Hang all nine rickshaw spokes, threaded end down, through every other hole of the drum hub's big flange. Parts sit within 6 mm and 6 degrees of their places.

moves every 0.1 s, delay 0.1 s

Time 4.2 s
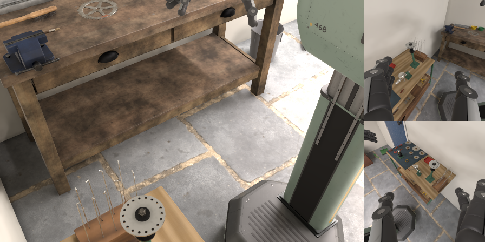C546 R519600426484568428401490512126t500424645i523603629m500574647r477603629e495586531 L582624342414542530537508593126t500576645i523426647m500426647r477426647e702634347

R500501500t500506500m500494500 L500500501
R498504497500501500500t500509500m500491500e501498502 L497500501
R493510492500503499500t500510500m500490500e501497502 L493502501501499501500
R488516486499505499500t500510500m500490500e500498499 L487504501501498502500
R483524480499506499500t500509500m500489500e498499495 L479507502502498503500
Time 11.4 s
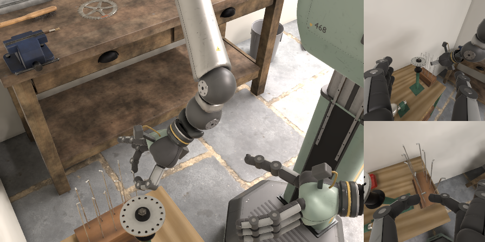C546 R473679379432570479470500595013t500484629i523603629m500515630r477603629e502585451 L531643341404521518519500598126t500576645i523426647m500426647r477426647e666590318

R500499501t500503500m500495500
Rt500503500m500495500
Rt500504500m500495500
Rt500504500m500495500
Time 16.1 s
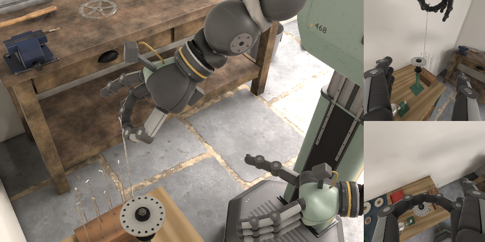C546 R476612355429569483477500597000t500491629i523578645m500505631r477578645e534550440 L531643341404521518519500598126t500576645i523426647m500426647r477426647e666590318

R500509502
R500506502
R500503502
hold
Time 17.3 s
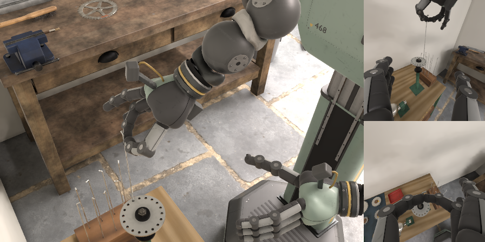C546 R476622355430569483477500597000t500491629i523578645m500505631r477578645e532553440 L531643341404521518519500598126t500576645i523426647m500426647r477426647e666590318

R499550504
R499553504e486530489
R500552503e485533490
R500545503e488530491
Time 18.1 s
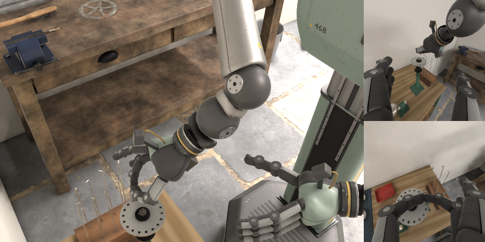C546 R476658356430569483476500597000t500491629i523578645m500505631r477578645e521573434 L531644341404521518519500598126t500576645i523426647m500426647r477426647e666590318

R500500502
hold
hold
R500504502t500505497m500492496
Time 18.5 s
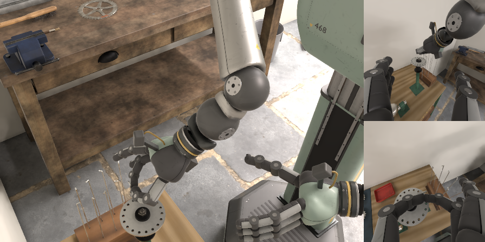C546 R476658357430569483476500597000t500491629i523578645m500505631r477578645e520575434 L531643341404521518519500598126t500576645i523426647m500426647r477426647e666590318

R500509503t500502499m500497499
R500511503t500499500m500501500
R499509502
R499507502t500496500i500512494m500505500r500512494
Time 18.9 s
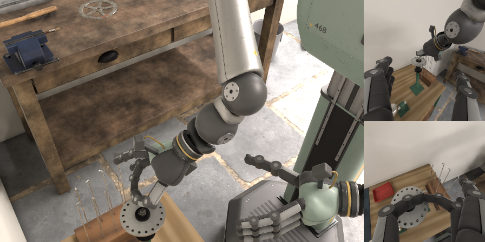C546 R475662357430569483476500597000t500490629i523578645m500506631r477578645e520576434 L531643341404521518519500598126t500576645i523426647m500426647r477426647e666590318

Rt500493500i500517491m500508500r500517491
R501499502t500490500i500518489m500511500r500518489
R502497503t500493500i500512492r500512492
R504493504500498500500
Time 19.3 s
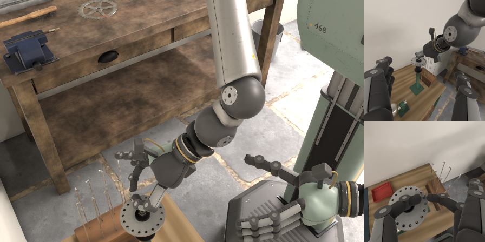C546 R475663357430569483476500597013t500484629i523595636m500514631r477595636e520578434 L531643341404521518519500598126t500576645i523426647m500426647r477426647e666590318

R504490506500496500500i500504496r500504496
R501491509500491500500i500504497r500504497
R499494512500486500500i500504497r500504497
R496497514500484500500i500506495r500506495
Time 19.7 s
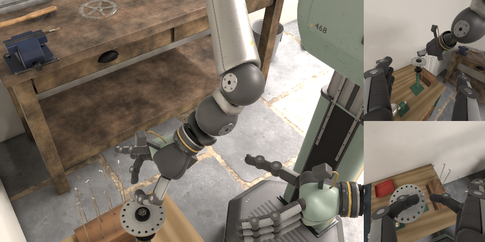C546 R476660359432569476467499594019t500481629i523597634m500517631r477597634e517573438 L532643341404521518519500598126t500576645i523426647m500426647r477426647e666590318

R495499514500483499500i500504496r500504496
R495499514500482499500i500503497r500503497
R496498513500482500500
R496498513500482500500e478500539
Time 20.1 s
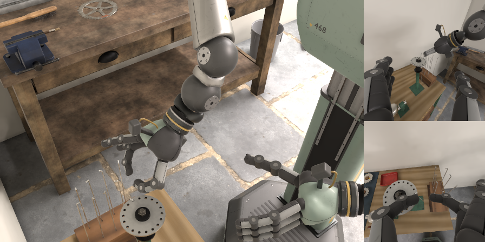C546 R474660364440570460443499582019t500481629i523601630m500518631r477601630e508568453 L531643342404521518519500598126t500576645i523426647m500426647r477426647e666590318

R496499513499482499500e475508543
R495499514499483499500e475513544
R494499514500482500500e478516543
R494499513500482500500
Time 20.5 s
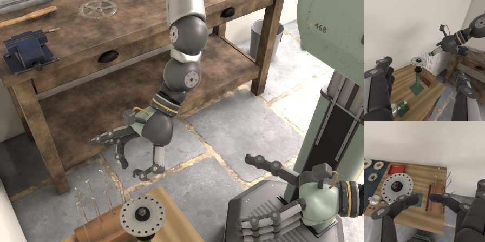C546 R472660369453570446424499565019t500481629i523602629m500518631r477602629e498569471 L531643342404521518519500598126t500576645i523426647m500426647r477426647e666590318

R494498513500482500500
R495498513500482500500
R495500514500483500500
R494503516499485500500
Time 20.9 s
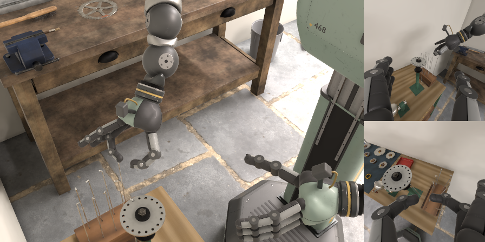C546 R470660374470571436409499542019t500481629i523602629m500518631r477602629e493573487 L531643341404521518519500598126t500576645i523426647m500426647r477426647e666591318

R493509520499488500500
R492516525500493499500
R492523529
R492525527500499500500e494524521
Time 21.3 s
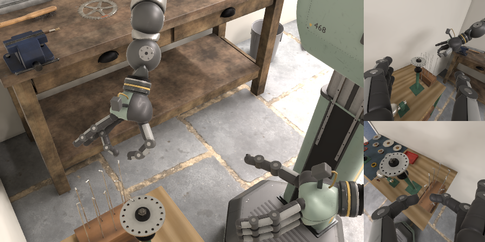C546 R467666383480571432404500529019t500481629i523602629m500518631r477602629e491577498 L531643342404521518519500598126t500576645i523426647m500426647r477426647e666591318

R492525522e495524518
R493522510
R495517498
R497511491
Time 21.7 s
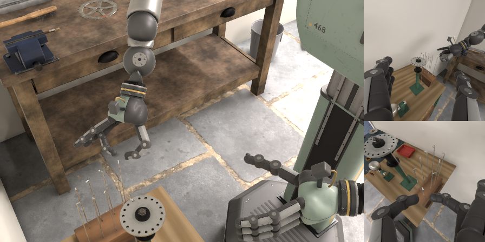C546 R464676390480571432404500528019t500481629i523602629m500518631r477602629e489586505 L531643342404521518519500598126t500576645i523426647m500426647r477426647e666591318

R498506489
R499502493
hold
hold
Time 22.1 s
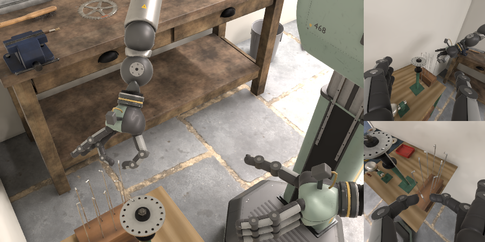C546 R463679386480571432404500528019t500481629i523602629m500518631r477602629e488588500 L531644341404521518519500598126t500576645i523426647m500426647r477426647e666591318

hold
R500500501
hold
hold
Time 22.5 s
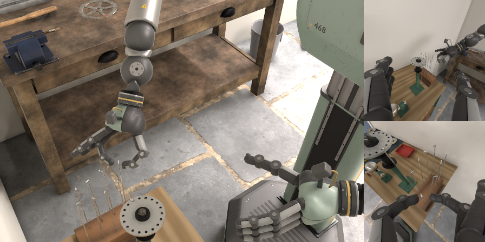C546 R463679386480571432404500528019t500481629i523602629m500518631r477602629e488588500 L531643342404521518519500598126t500576645i523426647m500426647r477426647e666591318

R501499501
hold
hold
hold
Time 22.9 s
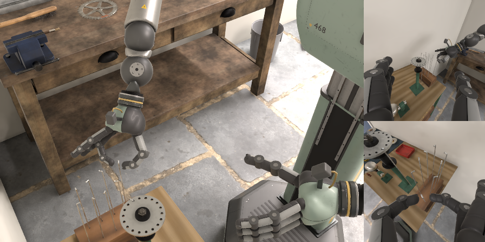C546 R463679386480571432404500528019t500481629i523602629m500518631r477602629e488588500 L531643342404521518519500598126t500576645i523426647m500426647r477426647e666591318

R501499501t500504500m500496500
R502499501t500505500m500494500
hold
R502500501t500504499m500494499
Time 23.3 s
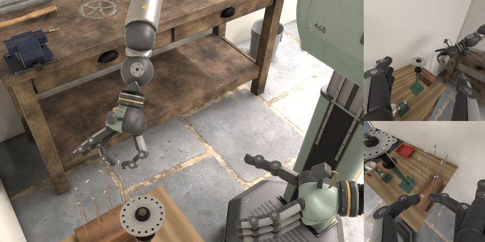C546 R463679386480571432404500528013t500484629i523602629m500514631r477602629e488588500 L531643342404521518519500598126t500576645i523426647m500426647r477426647e666591318

Rt500504499m500494499
Rm500495500
Rt500504500m500495500
Rt500504500m500496500
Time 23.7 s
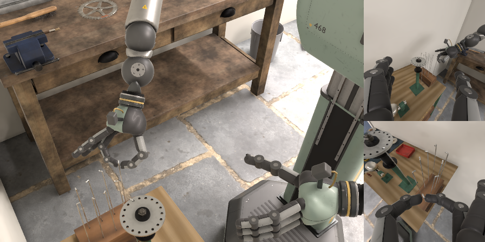C546 R463679386480571432404500528002t500488629i523602629m500507631r477602629e488588500 L531643342404521518519500598126t500576645i523426647m500426647r477426647e666591318

Rt500504500
Rt500504500m500498500
Rt500504500
R501498501t500501499i500498502m500496498r500498502
R501497501t500501498i500495504m500495497r500495504
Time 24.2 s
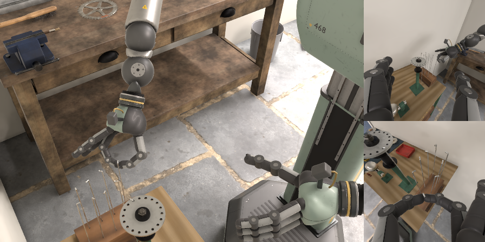C546 R463679386480571432404500528000t500491629i523602629m500506631r477602629e488588500 L531643342404521518519500598126t500576645i523426647m500426647r477426647e666591318

R501494501t500502497i500494505m500493496r500494505
R500486502t500505496i500494505m500490494r500494505
R500476501t500507496i500494505m500489493r500494505
R501468501i500494505r500494505
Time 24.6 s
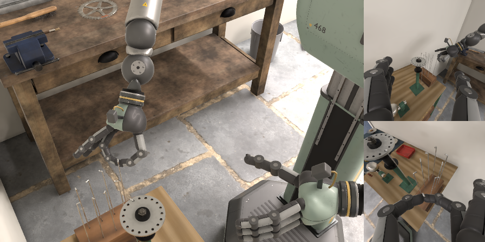C546 R463676386480571432404500528000t500490629i523597633m500505631r477597633e488587501 L531643342404521518519500598126t500576645i523426647m500426647r477426647e666591318

R501463502i500493505r500493505
R501461501i500493504r500493504
R501460501i500495503r500495503
R501461501i500495503r500495503
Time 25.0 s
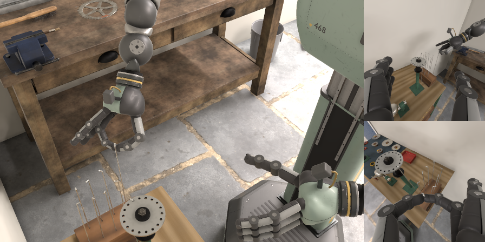C546 R463662386480570432404500528000t500491629i523590639m500505631r477590639e490579504 L531643342404521518519500598126t500576645i523426647m500426647r477426647e666591318

R501460501i500493504r500493504e507480502
R502461500e508478500
R503461498e507481498
R506461493501500500500
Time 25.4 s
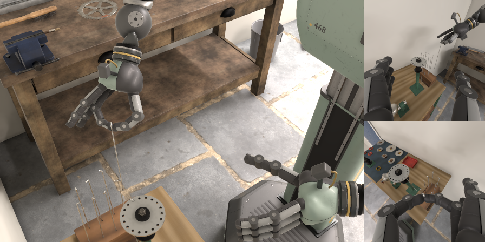C546 R463645385480570432404500528000t500491629i523583643m500505631r477583643e493570506 L531643342404521518519500598126t500576645i523426647m500426647r477426647e666591318

R510461488
R515461482
R518461476
R521461472501500499500
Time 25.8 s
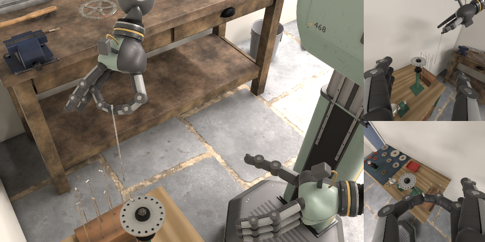C546 R467628380480571433404500528000t500491629i523581644m500505631r477581644e497562503 L531643342404521518519500598126t500576645i523426647m500426647r477426647e666590318

R523463471
R522467471
R520474474
R517483479
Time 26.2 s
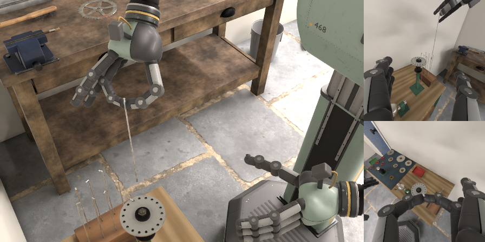C546 R476612367481572433404500529000t500491629i523581644m500505631r477581644e502554491 L531643341404521518519500598126t500576645i523426647m500426647r477426647e666590318

R513491485
R508497491
R504500496500500500500
R502502500
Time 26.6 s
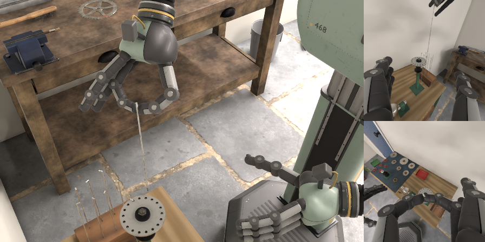C546 R482608359480572433404500529000t500491629i523581644m500505631r477581644e505551483 L531643341404521518519500598126t500576645i523426647m500426647r477426647e666590318

R501502502
R500502502
R500502502
Re502499498
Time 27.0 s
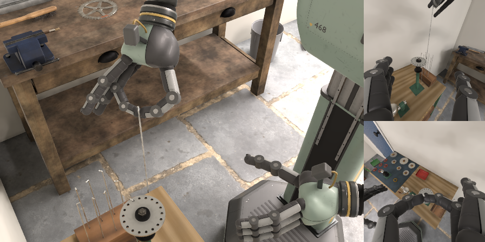C546 R483609358480572434404500529000t500491629i523581644m500505631r477581644e505552482 L531643342404521518519500598126t500576645i523426647m500426647r477426647e666590318

R500501502
hold
hold
hold
